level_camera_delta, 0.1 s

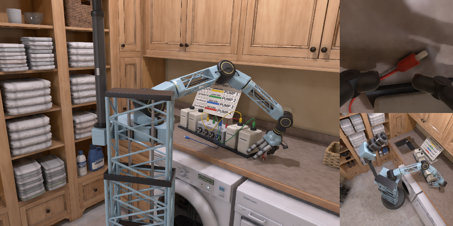R 630 682 1500, -24 94 26, -88 -10 -46, 41, tips 0 -34 158, 30 125 157, 0 31 160, -30 125 157. Base. Camera 1669, 1 27 96, 100 -2 0

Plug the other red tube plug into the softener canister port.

R497511503500500499499t500500500i500500501m500500500r500501500 B500500500
